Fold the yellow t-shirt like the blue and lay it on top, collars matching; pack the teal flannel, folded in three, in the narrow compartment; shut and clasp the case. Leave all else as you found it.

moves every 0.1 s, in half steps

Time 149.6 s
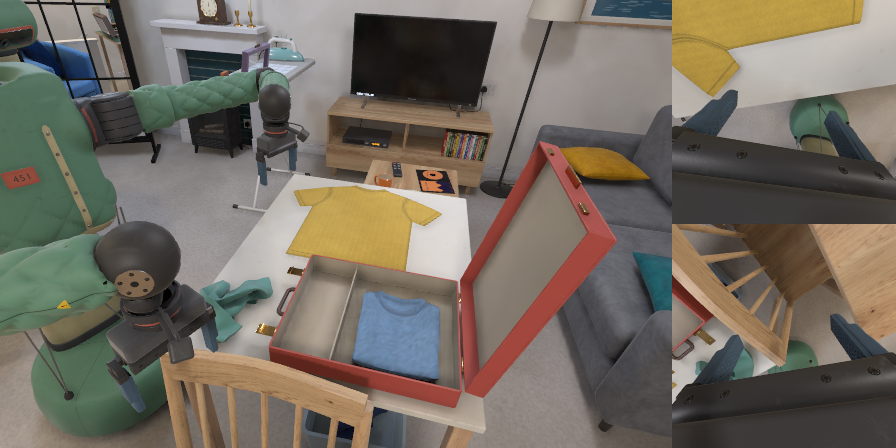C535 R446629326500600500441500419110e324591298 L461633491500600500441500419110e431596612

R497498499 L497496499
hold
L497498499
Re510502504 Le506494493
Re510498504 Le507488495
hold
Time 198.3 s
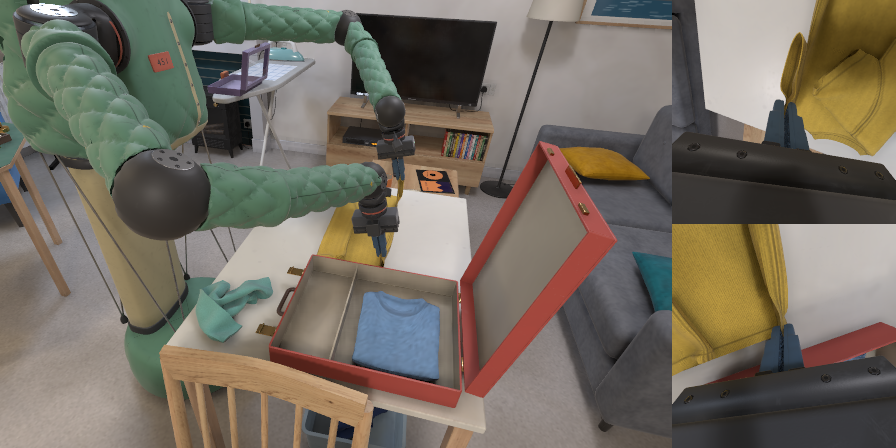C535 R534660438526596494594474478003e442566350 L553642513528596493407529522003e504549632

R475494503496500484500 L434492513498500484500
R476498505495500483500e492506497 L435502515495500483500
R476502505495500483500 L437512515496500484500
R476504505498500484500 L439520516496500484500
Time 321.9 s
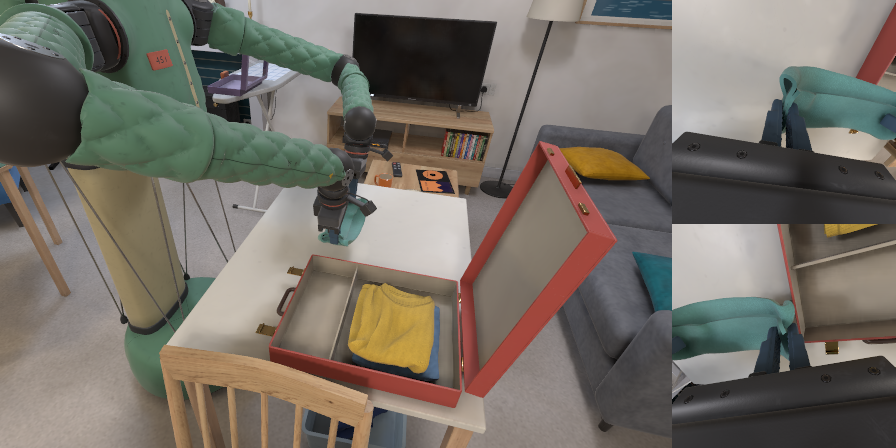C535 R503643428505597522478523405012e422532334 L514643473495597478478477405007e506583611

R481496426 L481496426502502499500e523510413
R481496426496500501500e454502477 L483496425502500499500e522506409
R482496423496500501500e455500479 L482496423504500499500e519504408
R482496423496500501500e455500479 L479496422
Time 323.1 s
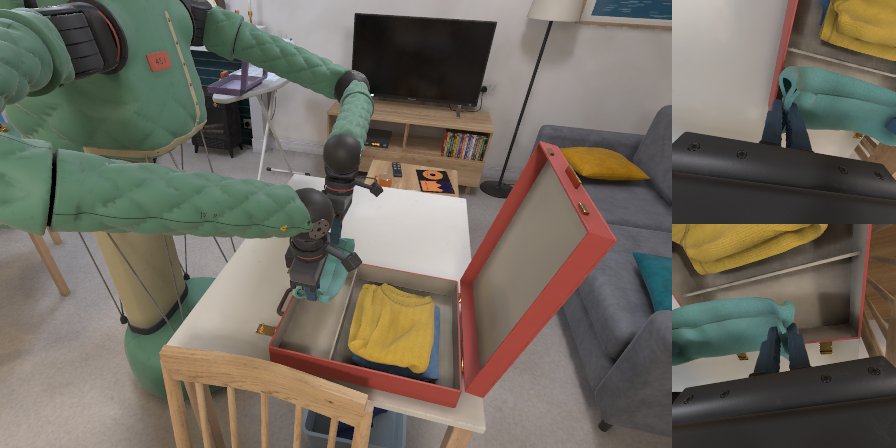C535 R492643381504599515478515404012e387537321 L503643426496599485478484404007e511585561

R486524450496500501500e496508500 L487524451e489508431
R490532459496500500500e510508503 L490532459504500499500
R493536471496502500500 L493536473
R493536483 L495536487
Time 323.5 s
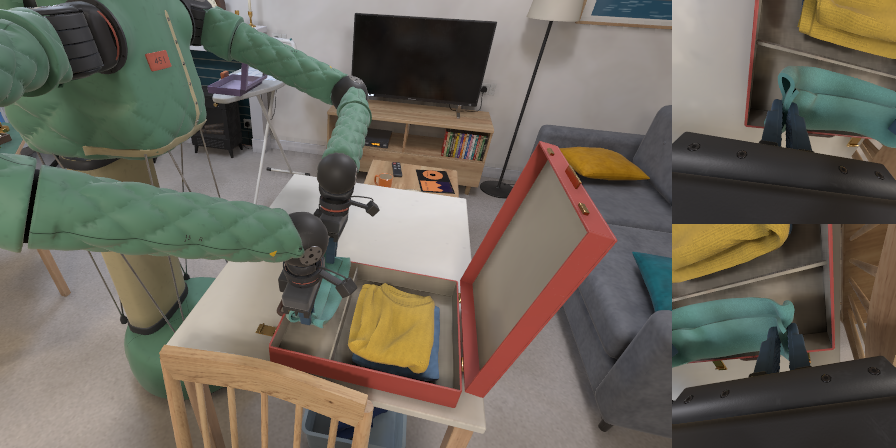C535 R490650372503599512477513403012e384538320 L501650417497599488478487403007e509587550

R495534493498500501500 L497534497
R497532499 L498534501
R498532501 L499534503
R497532499 L497534503
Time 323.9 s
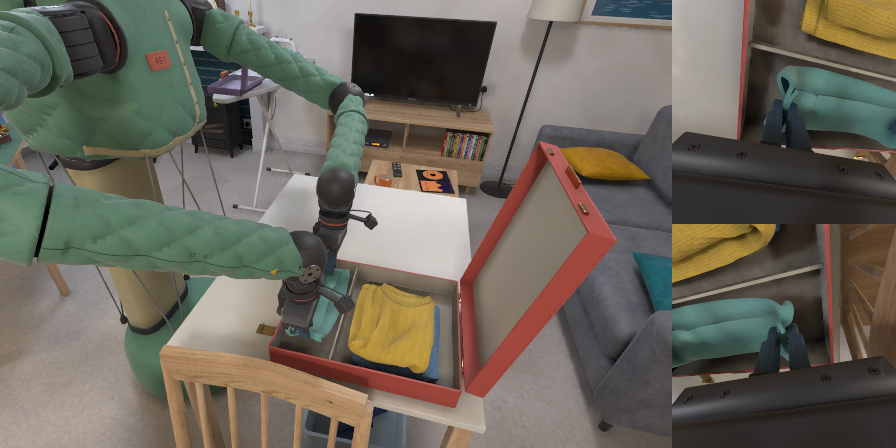C535 R490658370502599512477512403012e387541320 L501658416497599487477487403007e507592549

R497530499 L499530503501500497500
R498530501e517532504 L499530503e493512483
R498526501 L498526501
R496524501 L499522503
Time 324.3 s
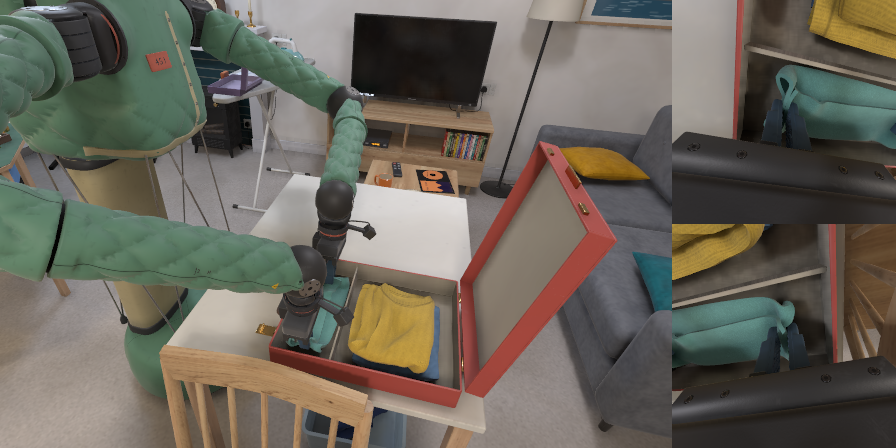C535 R490665370502599512477512403012e388545321 L501665416498599488478488403007e506594548

R499512503 L497512503
hold
hold
L498502501
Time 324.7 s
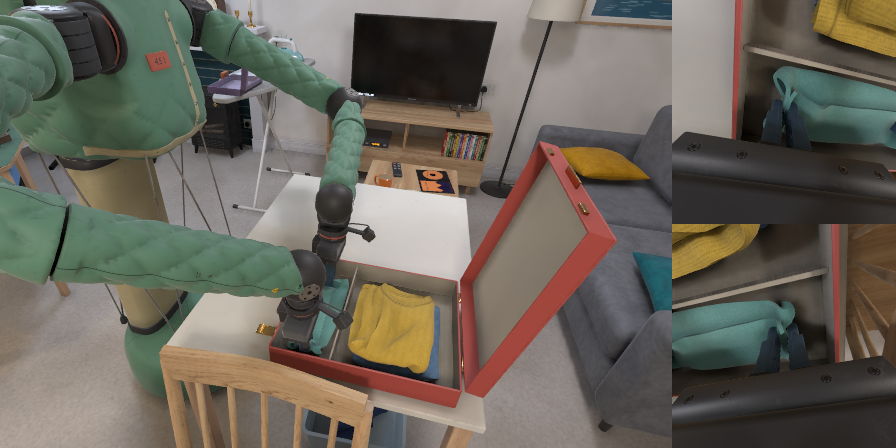C535 R490667370503599512477512403012e388546321 L501667416498599488478487403007e506595549

hold
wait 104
R497498503500500500511 L499500503500500500513
R497496503 L499498503
R498494501 L498496505
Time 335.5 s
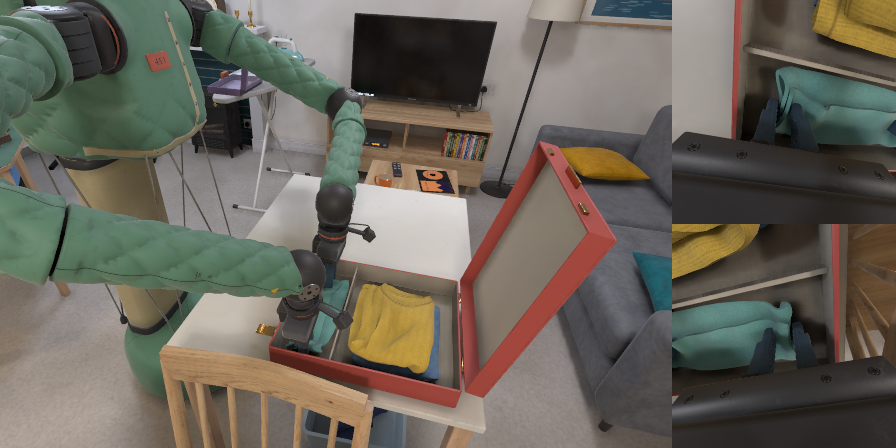C535 R490667370503599512477512403023e388546321 L501667416498599488478487403020e506595549

R497492499 L498494505
R497490497 L499492507
R497490497 L499490507
R497486499 L500486506
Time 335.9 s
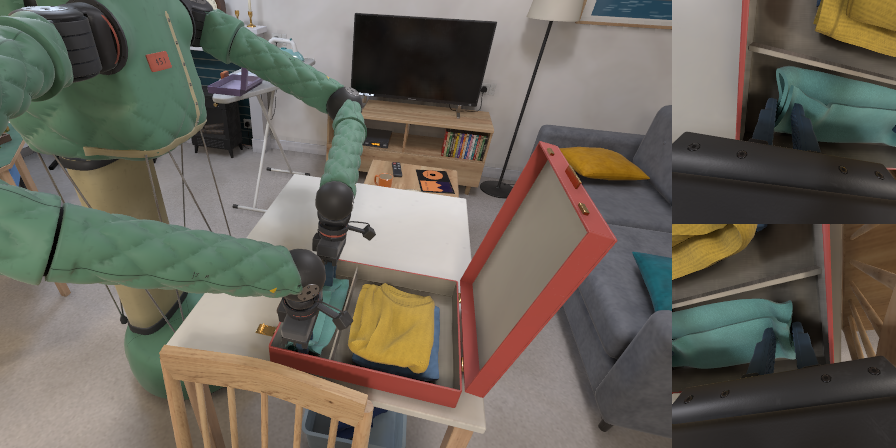C535 R490665369503599512477512403023e387546321 L501665417498599488478487403020e506595550

R497480499 L500480506
R497474497 L500476506
R497470497 L499470507
R497464499 L499464507
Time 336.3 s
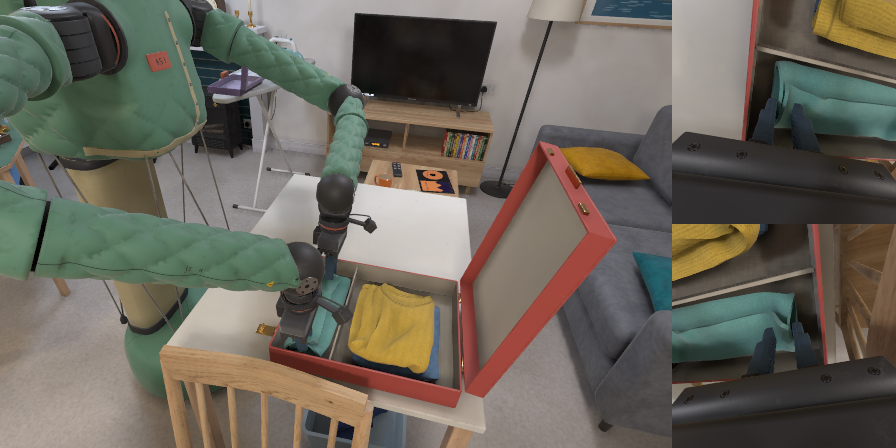C535 R489660368503599512477512403023e384545320 L501660418498599488478488403020e507593551

R497456499 L499456507e508480493
R499450496 L500450506
R497448497e497486499 L500446506
R497448499e502484499 L499448507501500502500
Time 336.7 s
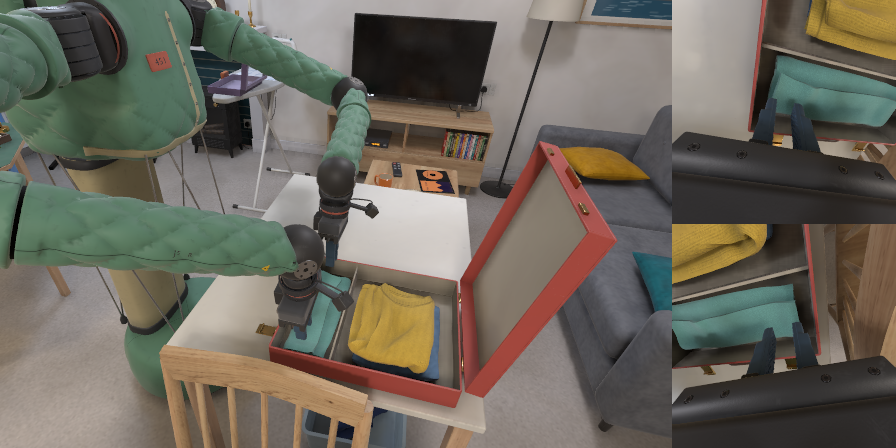C535 R489650367503599512477512403023e380542319 L501650419498599488478488403020e509588552

R497450499 L500452506
R497458499 L500458506
R497466499 L500464504
R498480501 L497480503
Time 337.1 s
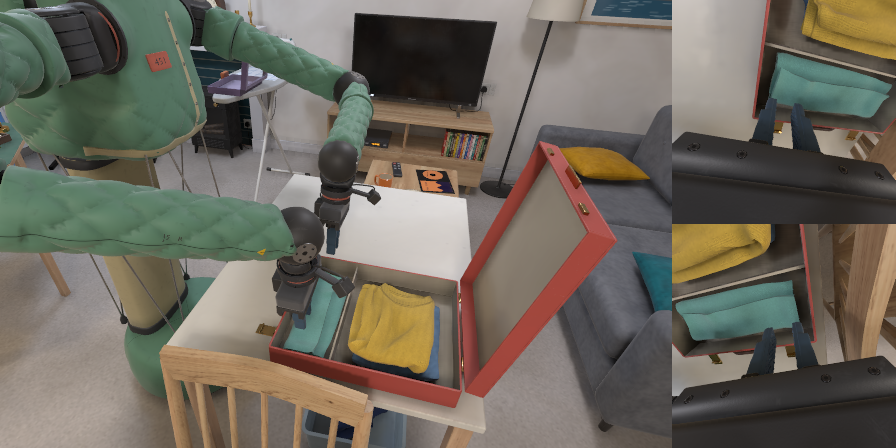C535 R489643366503599512477512403023e377540319 L502642420497599488478488403020e511584553

hold
L499498503
hold
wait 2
R499494503
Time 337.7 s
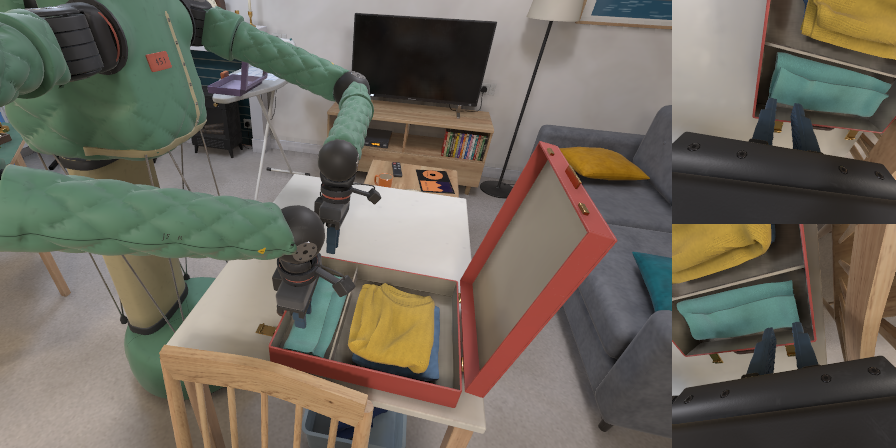C535 R489642366503599512477512403023e377539319 L502642420497599488478488403020e511584553

R500494504 L498496505
hold
hold
hold
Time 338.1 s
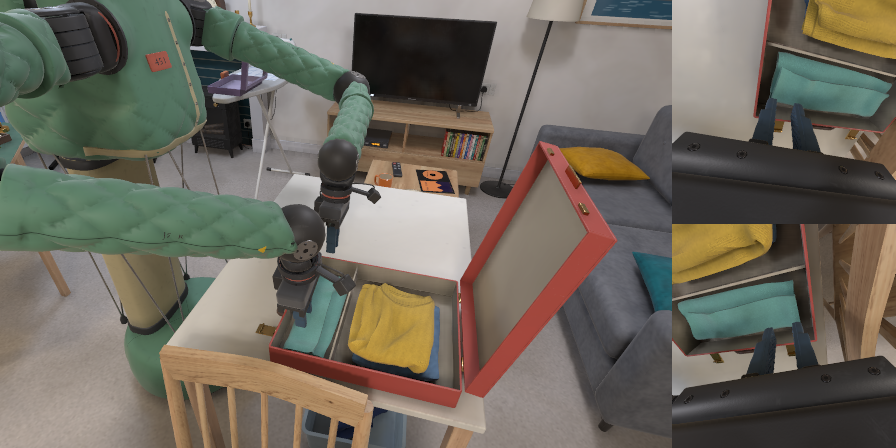C535 R489642367503599512477512403023e377539319 L502642420497599488478488403020e511584553

R502478506497494497535 L502490510499506498494
R507458508496488495500 L504482520497510499500
R511444511495484493500 L505474528496514500500
R513442512494482491500 L504474531495516498496
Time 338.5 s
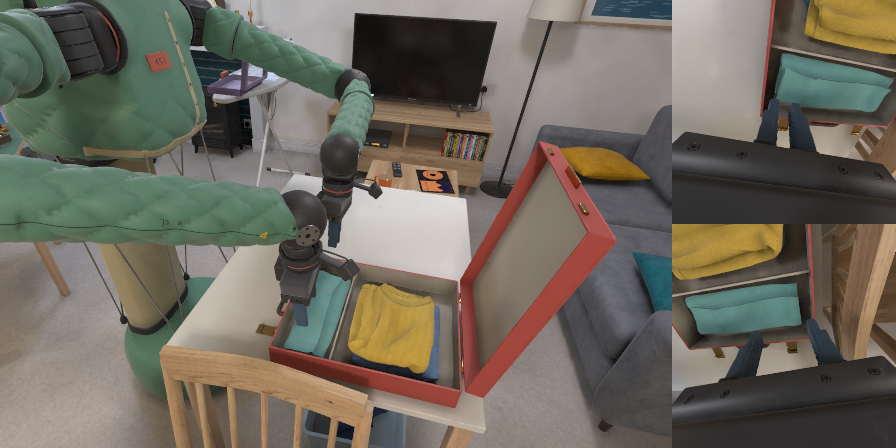C535 R491636367505599510485511402058e376538319 L502640423497599487471486405014e512583557

R515436511493480492500e514482503 L506472532497516497500
R519432510493478492500e517480504 L508474531497518499497
R524430512492476490500e517482504 L509476533496520500500e506486530
R525428514492476490500e521484504 L509482533495520498497
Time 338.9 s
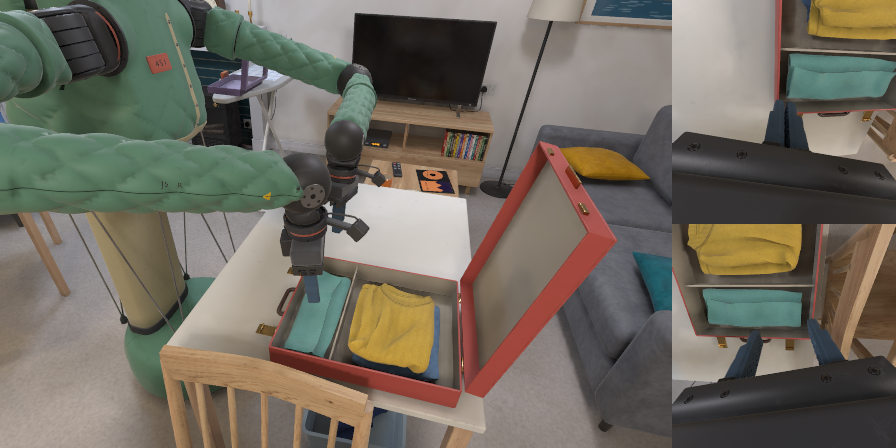C535 R495622369510599506501505400058e376534319 L504635430496599484459484410003e513580565

R529424512492474490500e524476506 L509482533496522495500
R533424513492472490500 L507494534496524495500
R538418513490472491500 L509494533496524495500
R542416513489470494500 L511492532496524495500
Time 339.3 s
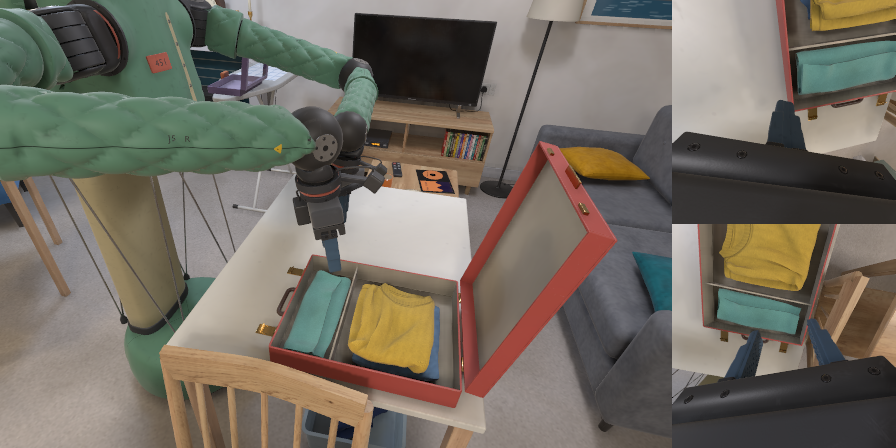C535 R503606372516599502522498402058e379530319 L507633436497598481444483419000e514578573

R548416513487468494500 L512494534496524495500
R555414513487466494500e556462516 L512494534496526495500
R556412512487466494500 L513494532495526493500
R563408511487466494500 L513494533495526493500
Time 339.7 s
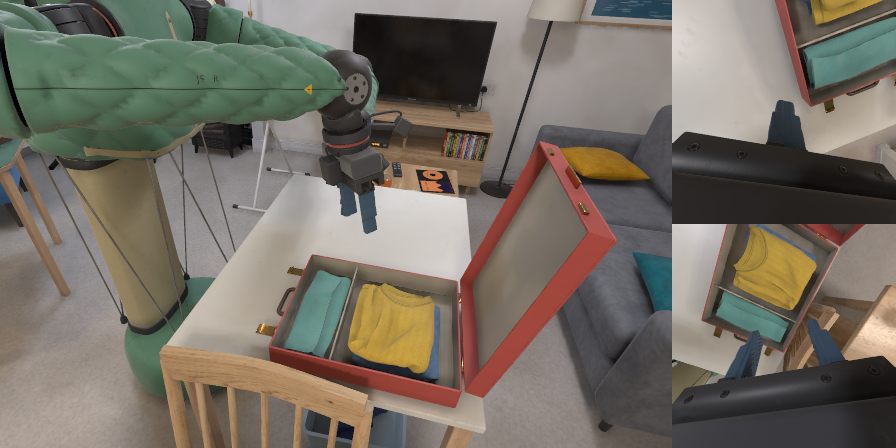C535 R514588374520598497545488412058e388522322 L510632443497598479428483432000e514576581

R565416511487466494500 L511494532496526495500
R569418511486466493500 L513494532496528495500e499490524
R573422510486466493500 L515494531495528493500
R575428509486466493500 L515494531495526493500
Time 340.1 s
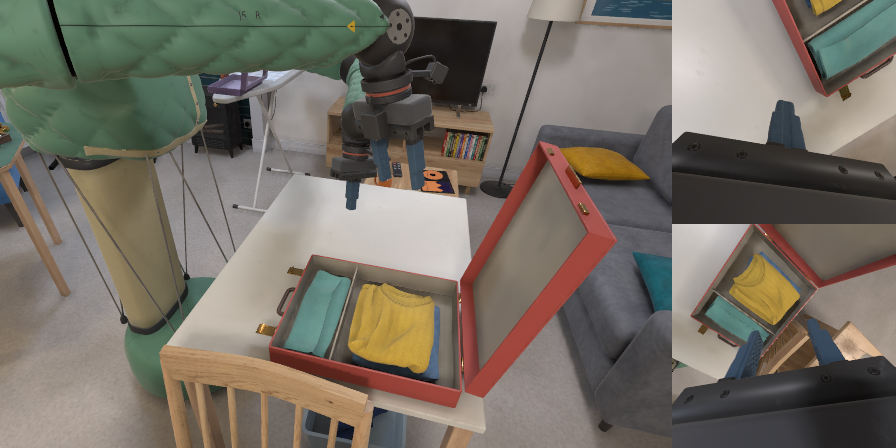C535 R530571375526596494565478427058e399515326 L513632449497597476416484449000e514574589

R575438509488466492500e567474531 L513496527495526493500
R577440508488466492500e567476533 L513496527495526493500
R574448507486468493500e568480535 L512496525496526495500
R578452507486468493500e571484538 L513496523496526495500
